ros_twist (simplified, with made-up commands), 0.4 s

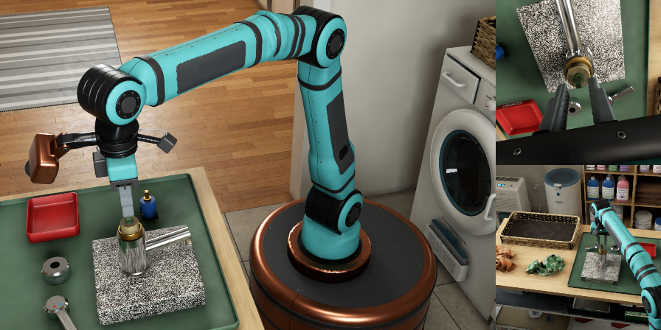R 748 173 1051, 0 -1 -100, 31 95 -1, 26. Camera 1025 987 1712, -46 -69 -57, -83 55 1

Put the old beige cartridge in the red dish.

twist: {linear: {x: 0.000, y: 0.001, z: -0.033}, angular: {x: 0.00, y: 0.00, z: 0.00}}
gripper: {position: 0.026}
